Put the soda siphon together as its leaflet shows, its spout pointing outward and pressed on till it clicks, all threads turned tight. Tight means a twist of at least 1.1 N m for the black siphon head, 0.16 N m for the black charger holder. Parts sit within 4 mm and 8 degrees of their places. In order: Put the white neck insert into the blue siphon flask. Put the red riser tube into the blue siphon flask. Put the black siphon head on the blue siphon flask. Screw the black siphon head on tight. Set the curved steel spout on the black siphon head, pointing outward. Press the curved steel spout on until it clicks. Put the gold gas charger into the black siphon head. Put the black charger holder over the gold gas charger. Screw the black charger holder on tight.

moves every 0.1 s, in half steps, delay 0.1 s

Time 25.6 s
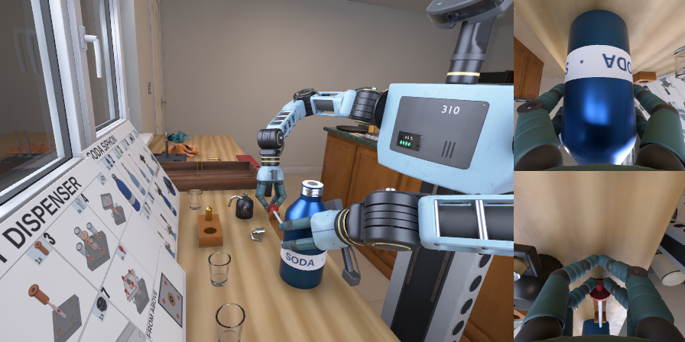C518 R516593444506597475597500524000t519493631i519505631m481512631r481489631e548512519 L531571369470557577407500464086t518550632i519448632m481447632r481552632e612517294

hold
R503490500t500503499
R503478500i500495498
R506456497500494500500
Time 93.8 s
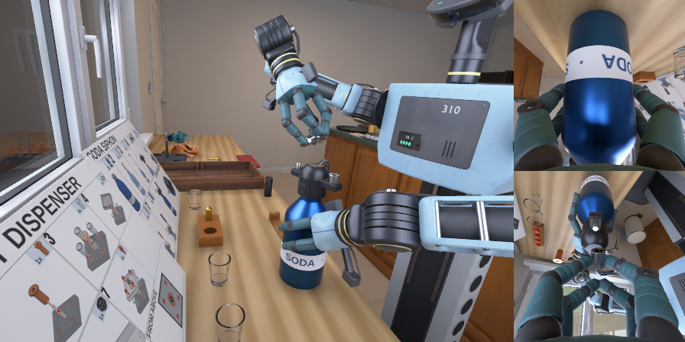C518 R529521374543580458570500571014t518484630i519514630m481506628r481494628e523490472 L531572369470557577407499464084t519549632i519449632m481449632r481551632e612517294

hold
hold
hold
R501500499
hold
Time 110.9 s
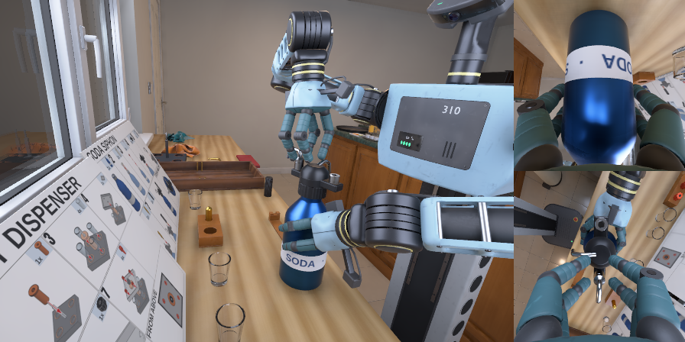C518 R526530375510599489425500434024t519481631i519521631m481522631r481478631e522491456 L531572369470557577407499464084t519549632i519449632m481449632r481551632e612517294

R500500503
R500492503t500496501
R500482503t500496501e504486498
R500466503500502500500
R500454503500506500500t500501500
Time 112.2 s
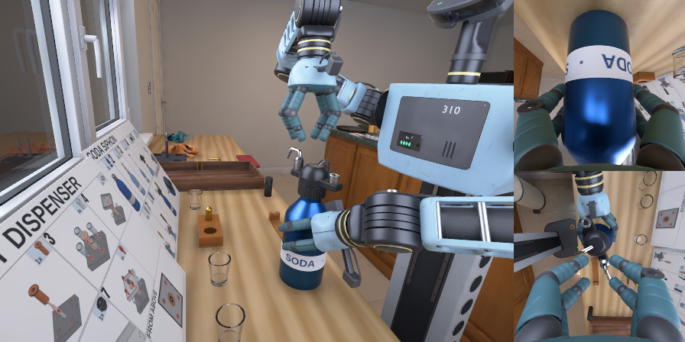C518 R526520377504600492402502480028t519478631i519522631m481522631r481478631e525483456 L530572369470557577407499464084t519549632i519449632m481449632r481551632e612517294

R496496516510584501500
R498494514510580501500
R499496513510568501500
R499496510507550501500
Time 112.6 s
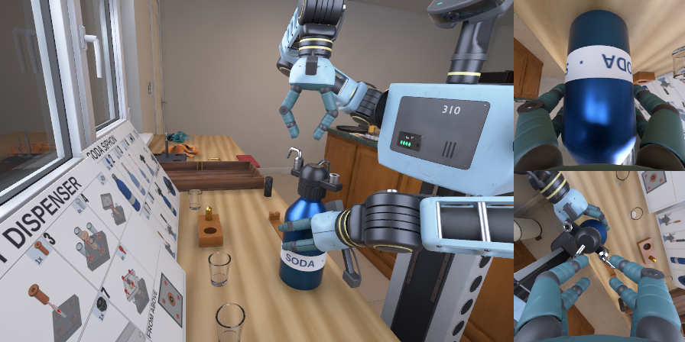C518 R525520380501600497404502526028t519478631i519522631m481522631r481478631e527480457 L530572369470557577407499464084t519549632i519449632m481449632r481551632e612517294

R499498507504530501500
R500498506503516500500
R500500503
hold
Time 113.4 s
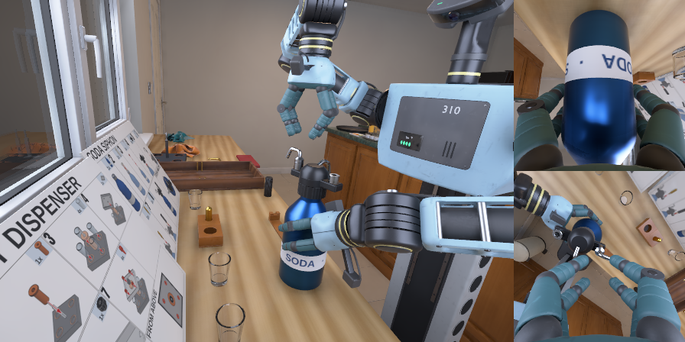C518 R525519381500600501412500548028t519478631i519522631m481522631r481478631e527478456 L531572369470557577407499464084t519549632i519449632m481449632r481551632e612517294

R440478534506550494500
R418484546510570493500e502496513
R404514555511588488500
R400550556511598486500
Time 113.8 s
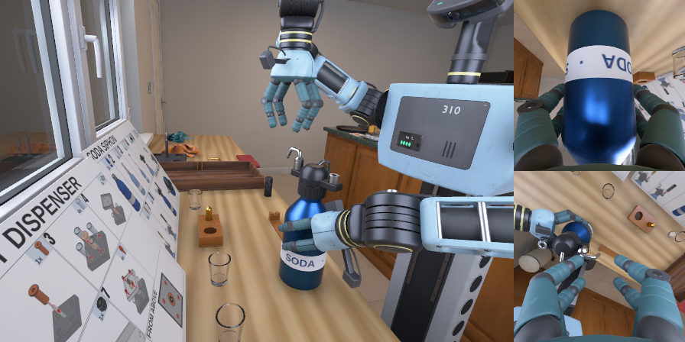C518 R515517386504600503430501571041t519471631i519528631m481529631r481471631e527478458 L531572369470557577407499464084t519549632i519449632m481449632r481551632e612517294

R401588558509602484500
R404612555507604484500
R407626555505604483500
R410630555502604483500
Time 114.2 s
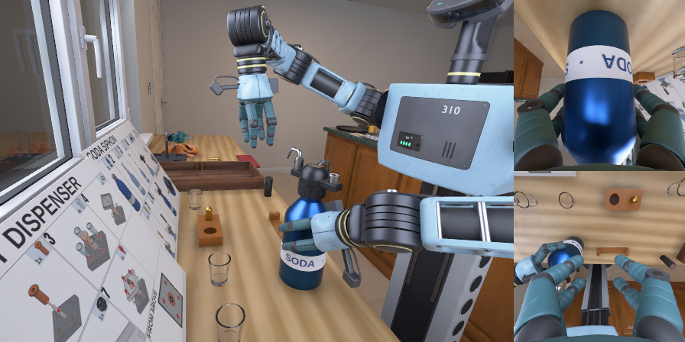C518 R499530395516599502479501598042t519471631i519529631m481529631r481471631e524483462 L530572369470557577407499464084t519549632i519449632m481449632r481551632e612517294

R410632555500604483500
R410632555497604483500e485562530
R412630555494602483500
R419620550493596485500
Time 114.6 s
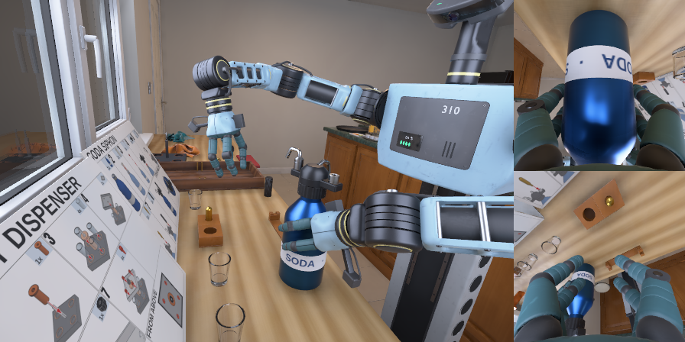C518 R485551403525596490537500593042t519471631i519529631m481529631r481471631e521494467 L530572369470557577407499464084t519549632i519449632m481449632r481551632e612517294

R433598541493578490500
R451572531494558494500
R472542518496534499500
R486520509
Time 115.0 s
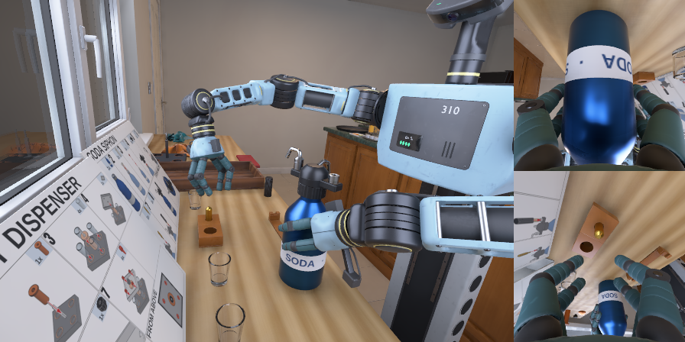C518 R474567409524594476572500570042t519471631i519529631m481529631r481471631e520503471 L530572369470557577407499463084t519549632i519449632m481449632r481551632e613517294

hold
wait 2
R503500500500500500500
R503504500t500505500i500494500m500495500r500505500
R503510500
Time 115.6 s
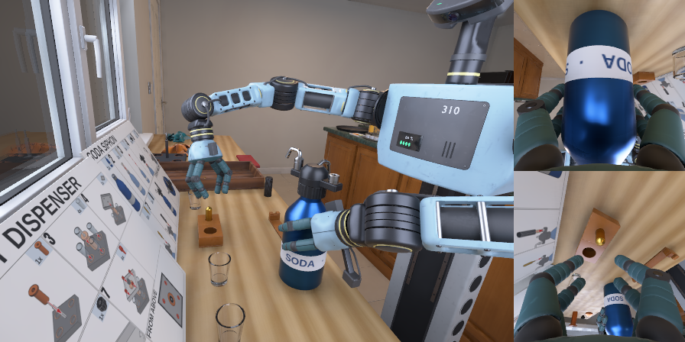C518 R473568410522594474575500566042t519471631i519529631m481529631r481471631e520504472 L530572369470557577407499463084t519549632i519449632m481449632r481551632e612517294

R503522500t500505500m500495500r500505500
R503536500t500504499i500494499m500494499r500506499
R503546500t500511497i500484495m500484496r500516496
R501554501500502500500t500501500i500501500m500499500r500501500
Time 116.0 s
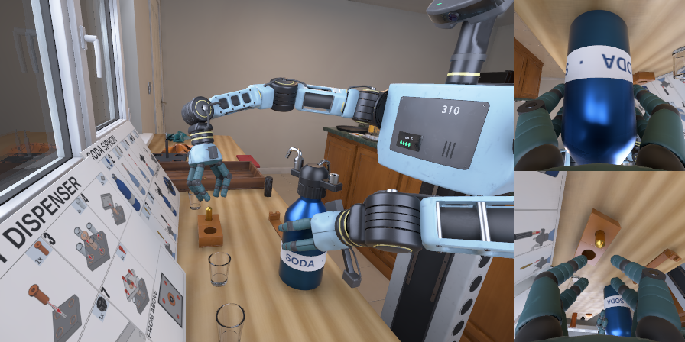C518 R473571410523594474575500566030t519477631i519523631m481524631r481476631e520505471 L530572369470557577407499463084t519549632i519449632m481449632r481551632e612517294

R501552501t500497501i500504501
R501548501
R501538501
R501526501i500502500 Lr500436479
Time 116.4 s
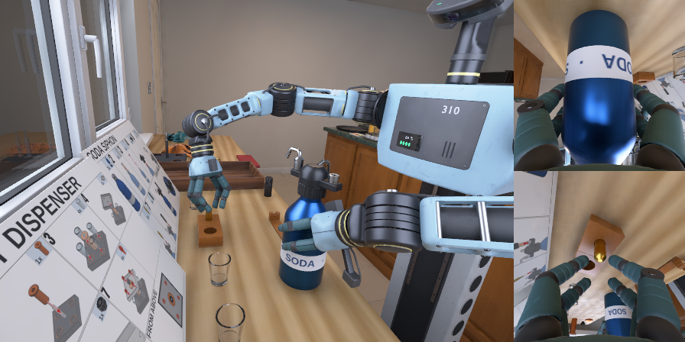C518 R473580410523594474575500566028t519478631i519521631m481521631r481479631e520509470 L530572369470557577407499463084t519549632i519449632m481449632r481551632e612517294

R501516501
hold
hold
hold
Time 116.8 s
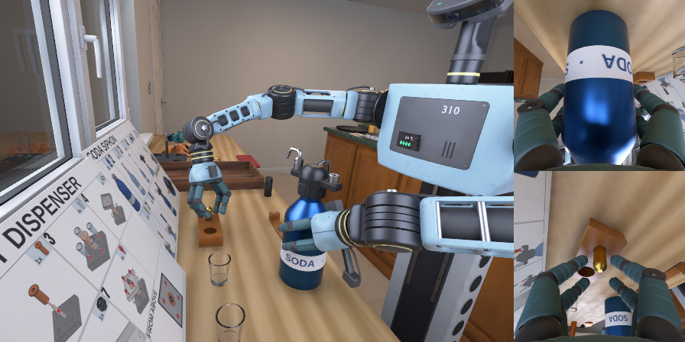C518 R473583410522594474575500566030t519477631i519523631m481522631r481478631e519511470 L530572369470557577407499463084t519549632i519449632m481449632r481551632e612517294

Rt500505500i500495500m500495500r500505500
hold
Rt500506500i500495500m500495500r500505500
Rt500506500i500495500m500495500r500505500
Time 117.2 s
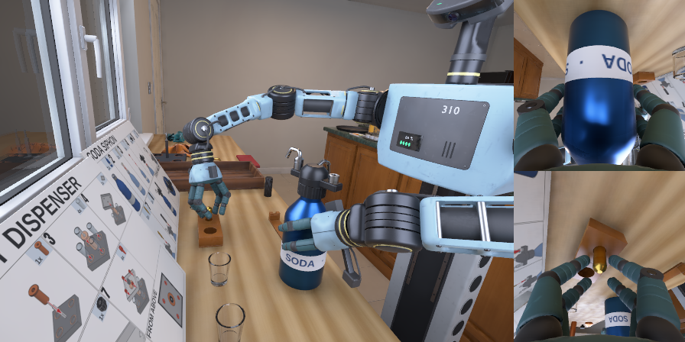C518 R473584410522594474575500566023t519481631i519519631m481519631r481481631e519511470 L530572369470557577407499464084t519549632i519449632m481449632r481551632e612517294

Rt500506500i500495500m500495500r500505500
Rt500506500i500495500m500495500r500505500
Rt500501500i500500499m500495500r500505500
Ri500500499m500495500r500505500
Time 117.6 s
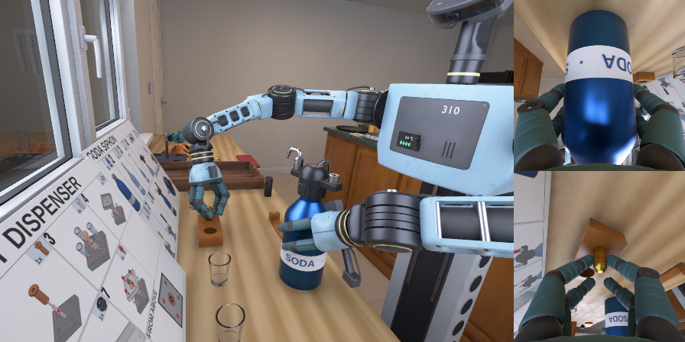C518 R473583410522594474575500566015t519486632i519517632m481513631r481487631e519511470 L530572369470557577407499464084t519549632i519449632m481449632r481551632e612517294

Rm500495500r500505500
Rm500495500r500505500
Rm500495500r500505500
Rt500502499m500499500r500501500
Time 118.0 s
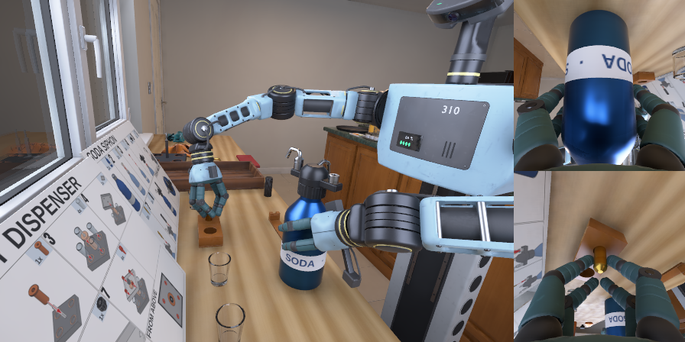C518 R473584410522594474575500566016t519485632i519518631m481508631r481492631e519511470 L530572369470557577407499464084t519549632i519449632m481449632r481551632e612517294

Rt500511496i500486495m500488494r500512494
Rt500518491i500474488m500477485r500523485
Rt500523488i500466481m500470478r500530478
Rt500521489
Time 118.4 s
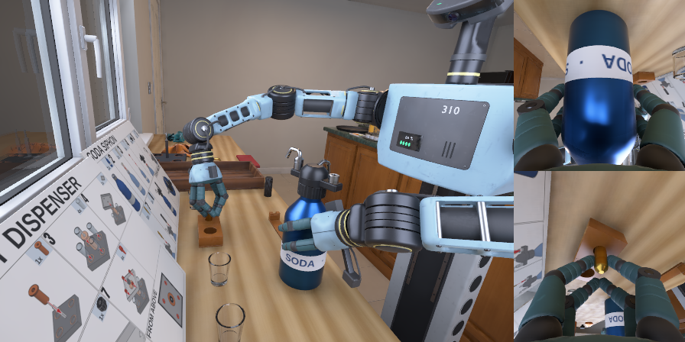C518 R473584410522594474575500566012t519489630i519516631m481505630r481495630e519511470 L530572369470557577407499464084t519549632i519449632m481449632r481551632e612517294

Rm500471480r500529480
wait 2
R503490500
R503478500
R503460500
R504444498
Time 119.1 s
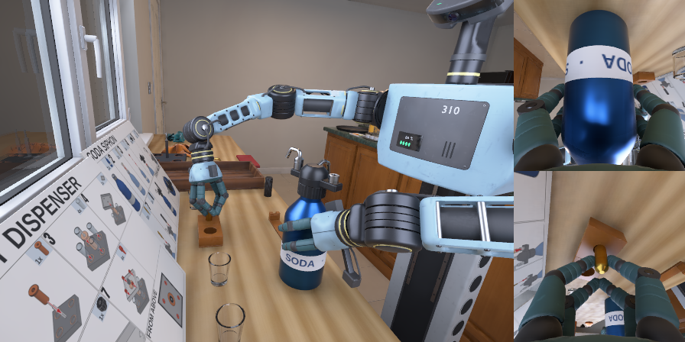C518 R474582410522594474576500566011t519489630i519516631m481505630r481495630e520511470 L530572369470557577407499464084t519549632i519449632m481449632r481551632e612517294

R511426488
R522414474
R540402449e504450493
R556394429500498497500e505446480
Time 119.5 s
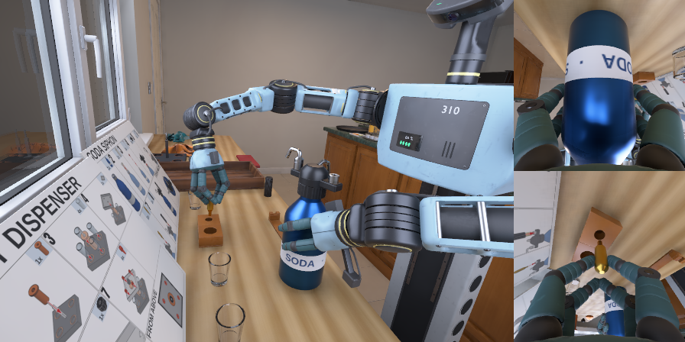C518 R475572408522594474576500565011t519489630i519516631m481505630r481495630e520506472 L530572369470557577407499464084t519549632i519449632m481449632r481551632e612517294

R571390413
R578388406i500466480
R581386403500500497500
R581384400
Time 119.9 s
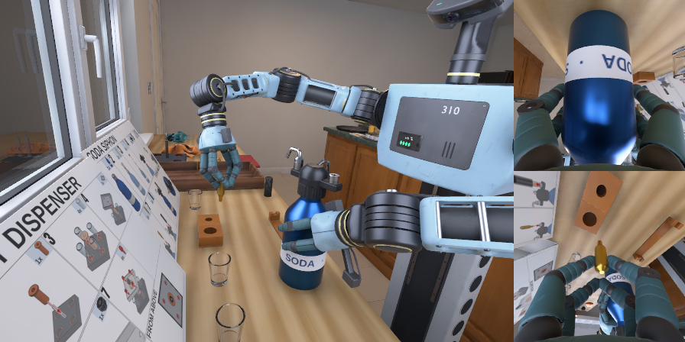C518 R485555395523594474575500566011t519489630i519516631m481505630r481495630e521497469 L530572369470557577407499464084t519549632i519449632m481449632r481551632e612517294

R581384400
R581384400
R582384402500500497500
R582386404
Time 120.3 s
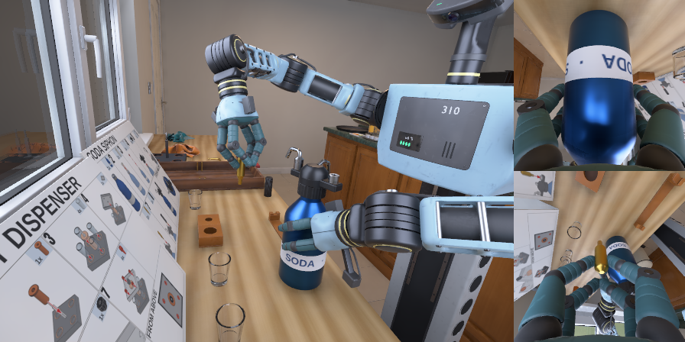C518 R497536379523594474575499566011t519489630i519516631m481505630r481495630e523488459 L530572369470557577407499464084t519549632i519449632m481449632r481551632e612517294

R591394410e535452423
R600408421497500497500e535454437
R619432439e532456464
R633458458
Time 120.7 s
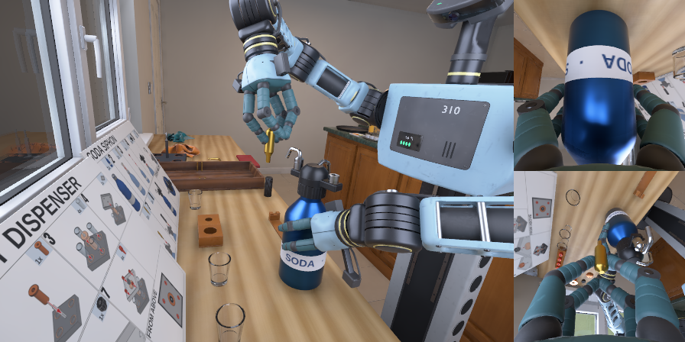C518 R511518364524594474575498566011t519489630i519516631m481505630r481495630e528480447 L530572369470557577407499464084t519549632i519449632m481449632r481551632e612517294

R634482478
R621502491500500497500
R589512499
R555516500
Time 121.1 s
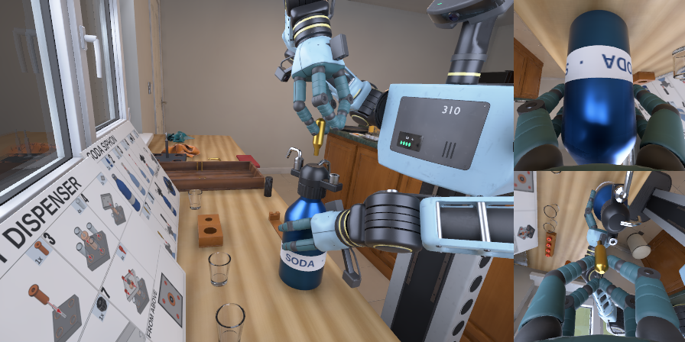C518 R532514358524593474576499565011t519489630i519516631m481505630r481495630e531475447 L530572369470557577407499464084t519549632i519449632m481449632r481551632e612517294

R527512501
hold
hold
Rt500519490i500466479
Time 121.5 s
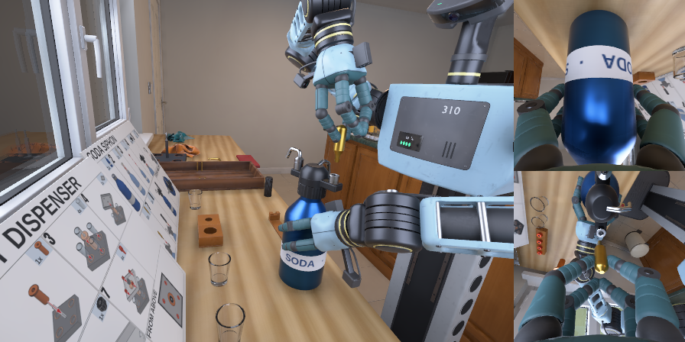C518 R539516357525593474575498566011t519489630i519516631m481505630r481495630e531474447 L530572369470557577407499464084t519549632i519449632m481449632r481551632e612517294

hold
hold
R499510507503500500500
R497520511506500500500
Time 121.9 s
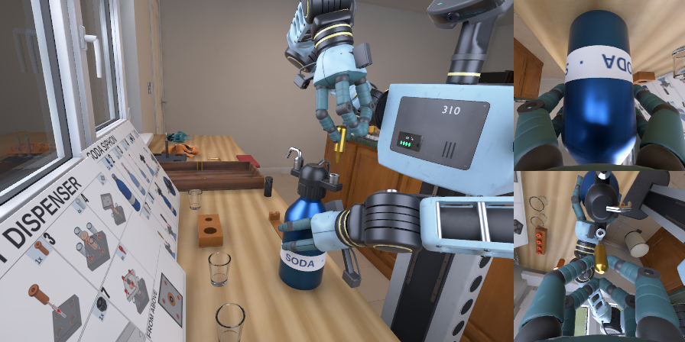C518 R539516357526593474575498566011t519489630i519516630m481505630r481495630e531474447 L530572369470557577407499464084t519549632i519449632m481449632r481551632e612517294

R499526510507500504500
R502524504509500505500
R503520500509500508500
R504516498507500507500
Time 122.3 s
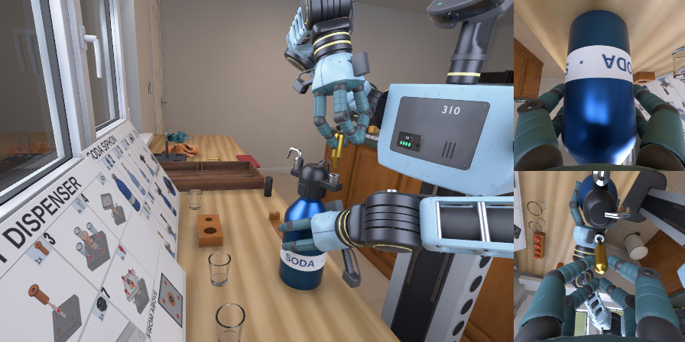C518 R539519358525594477575496565011t519489630i519516630m481505630r481495630e531475447 L530572369470557577407499464084t519549632i519449632m481449632r481551632e612517294

R504512498506500506500
R503508500
R501506501
R501506501
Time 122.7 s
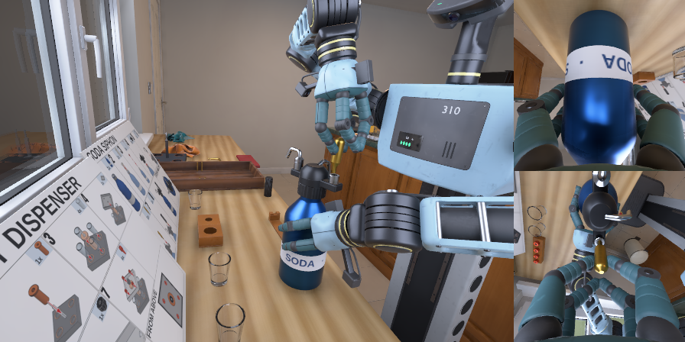C518 R539522358522596481576496565011t519489630i519516630m481505630r481495630e532474445 L530572369470557577407499464084t519549632i519449632m481449632r481551632e612517294

R503504500
R506502497
R506500497
R507500496
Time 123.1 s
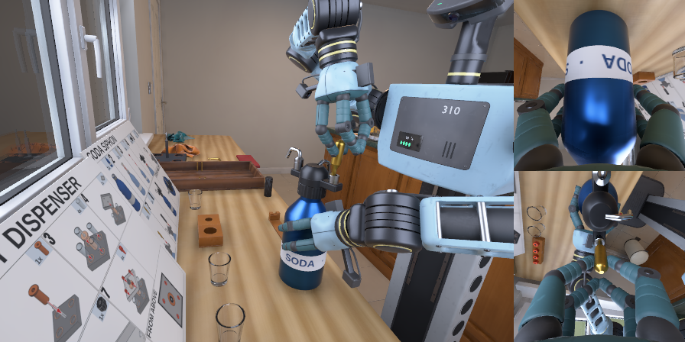C518 R539522357521596481576496565011t519489630i519516630m481505630r481495630e532474444 L530572369470557577407499464084t519549632i519449632m481449632r481551632e612517294

R506500497
R506500497
R500502503497500497500
R496502507494500494500
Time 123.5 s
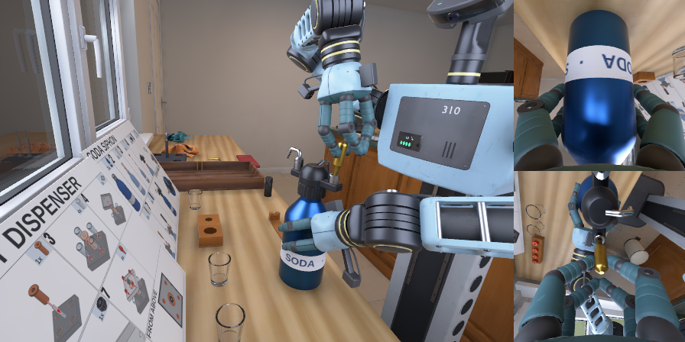C518 R540522357521596481576496565011t519489630i519516630m481505630r481495630e532474443 L530572369470557577407499464084t519549632i519449632m481449632r481551632e612517294

R490500513490500490500
R488500516488500489500
R490500513
R496502507494500494500
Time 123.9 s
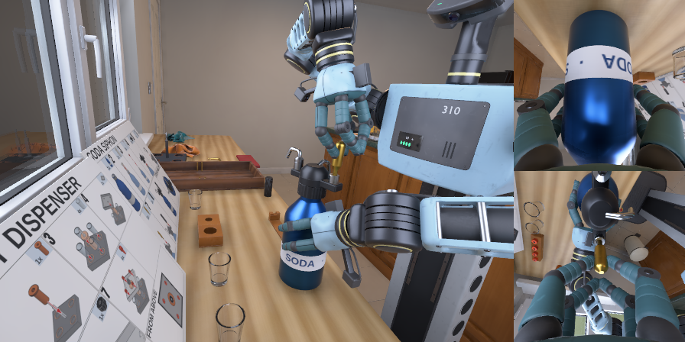C518 R539523358525594477576496565011t519489630i519516630m481505630r481495630e530476447 L530572369470557577407499464084t519549632i519449632m481449632r481551632e612517294

R500504503
R501504501
hold
R500502503
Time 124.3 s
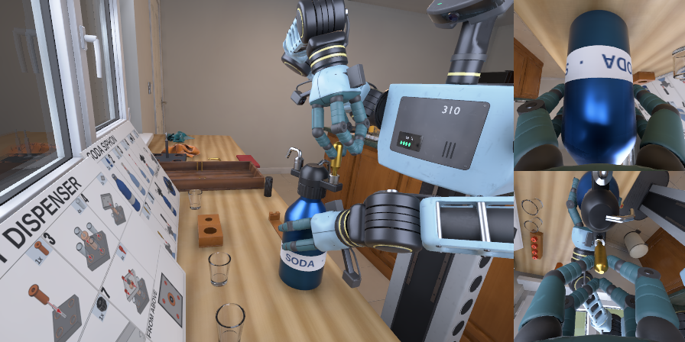C518 R539523358527593475575496566011t519489630i519516630m481505630r481495630e529477449 L530572369470557577407499464084t519549632i519449632m481449632r481551632e612517294

hold
hold
hold
R501504501
R501508501t500514494i500473485m500478486r500522486
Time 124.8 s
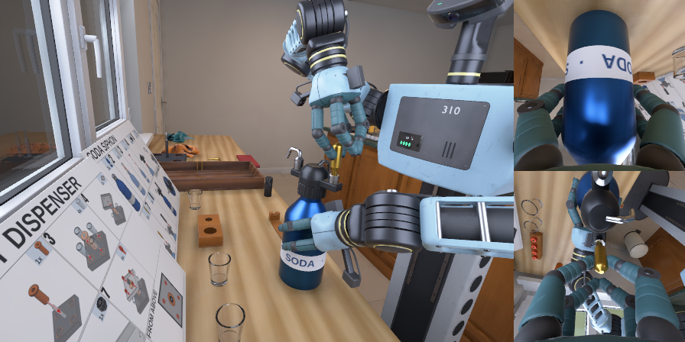C518 R539523358527593475575496566011t519489630i519516630m481505630r481495630e529477449 L530572369470557577407499464084t519549632i519449632m481449632r481551632e612517294

Rt500505498i500490496m500492496r500508496
R500504503t500499500i500501500m500501500r500499500
Rt500497500i500503500m500503500r500497500
Rt500496500i500505500m500505500r500495500
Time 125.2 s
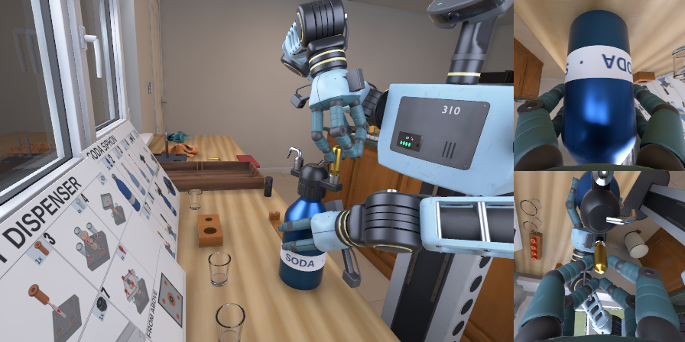C518 R539525358527593475575496566015t519487631i519517631m481507630r481493630e529478449 L530572369470557577407499464084t519549632i519449632m481449632r481551632e612517294

Rt500489500i500511500m500514500r500486500
Rt500491500i500509500m500514501r500486501
Rt500495500i500503500
Ri500498500
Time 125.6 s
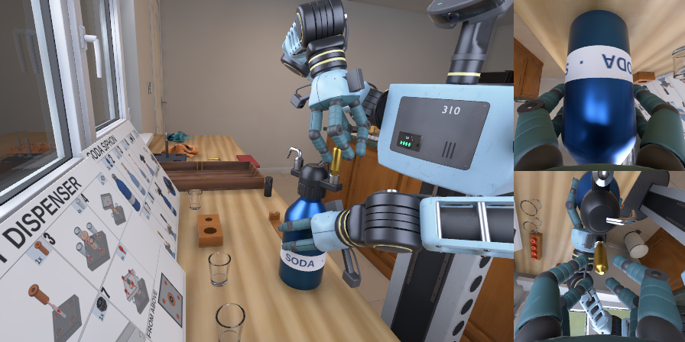C518 R539525358527593475575496566033t519477631i519526631m481519631r481481631e529478449 L530572369470557577407499464084t519549632i519449632m481449632r481551632e612517294

Rm500503500r500497500
hold
hold
R501492501
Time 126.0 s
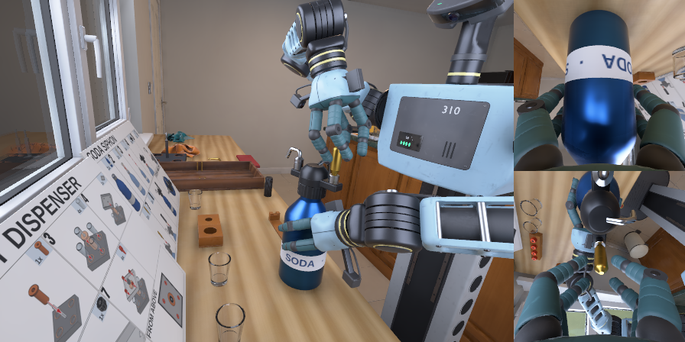C518 R539525358527593475575496566031t519477631i519524631m481523631r481477631e529478449 L530572369470557577407499464084t519549632i519449632m481449632r481551632e612517294

R500482503
R500468506500498500500
R498456514500496503500t500497500i500502500m500503500r500497500
R491450538502492504500
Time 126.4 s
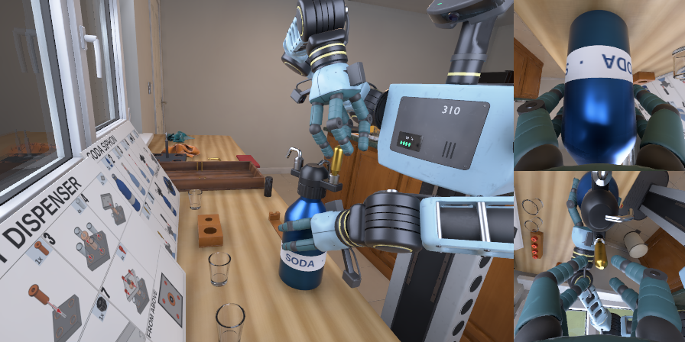C518 R539521359527593475575496566031t519477631i519524631m481523631r481477631e529477449 L530572369470557577407499464084t519549632i519449632m481449632r481551632e612517294

R486448567503486506500
R480452602506478506500e499484571
R474458629507472507500e498488589
R471472644507468510500
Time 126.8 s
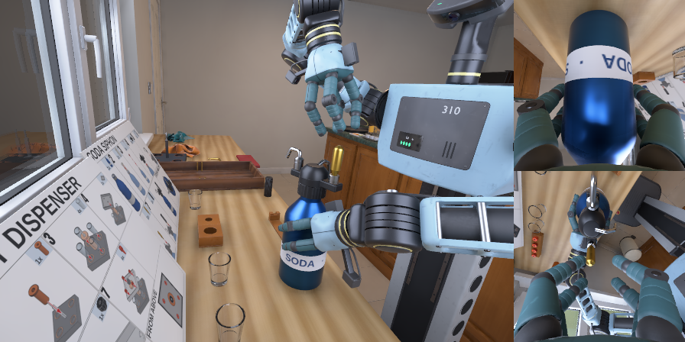C518 R536513370526594478570497572035t519474631i519525631m481526631r481474631e530474455 L530572369470557577407499464084t519549632i519449632m481449632r481551632e612517294

R470492648507466510500
R470520645507464510500
R471548641507464510500
R473568639509464511500
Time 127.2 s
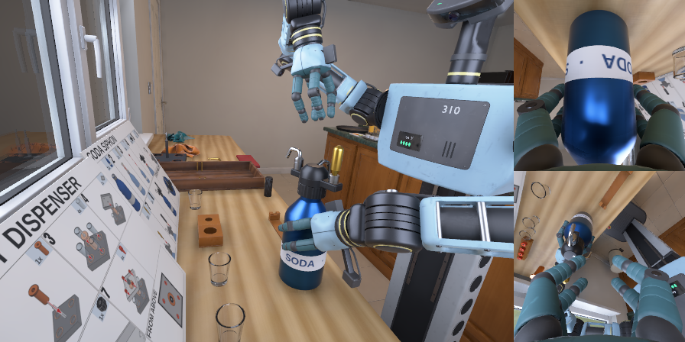C518 R531513393524596486555499583035t519474631i519525631m481526631r481474631e529475473 L530572369470557577407499464084t519549632i519449632m481449632r481551632e612517294

R474580638507464513500e511552607
R475586636507464513500
R474588635506464511500
R475588634505464513500
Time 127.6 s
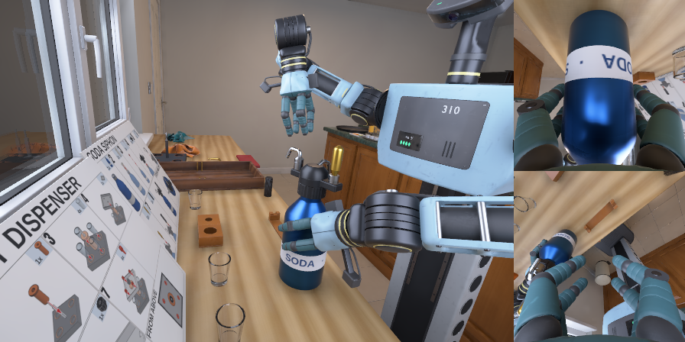C518 R527525415520598493538499592035t519474631i519525631m481526631r481474631e531484491 L530572369470557577407499464084t519549632i519449632m481449632r481551632e612517294

R475588634505464513500
R475590634505464513500
R475588636505464513500
R477588635502464513500
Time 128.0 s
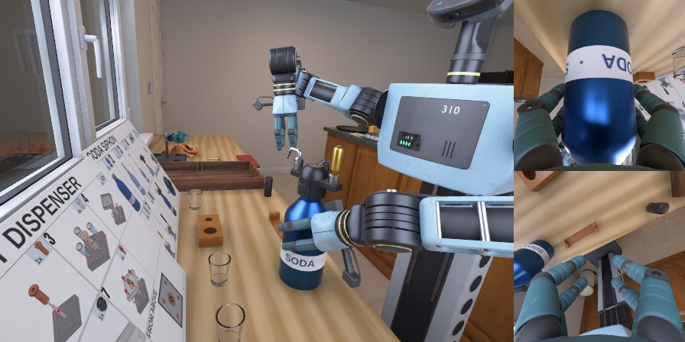C518 R522539436514599497520500598035t519474631i519525631m481526631r481474631e538496507 L530572369470557577407499464084t519549632i519449632m481449632r481551632e612517294

R477588635502466513500
R477590635502466513500
R477588635502466513500e608574561
R477586632502466513500
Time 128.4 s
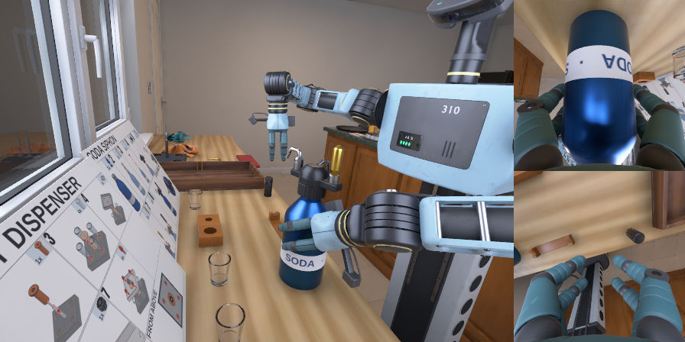C518 R518554458508600499501501600035t519474631i519525631m481526631r481474631e552509521 L530572369470557577407499464084t519549632i519449632m481449632r481551632e612517294

R478580622499468513500
R483566599500472511500
R488550577500480508500
R494530547503488506500
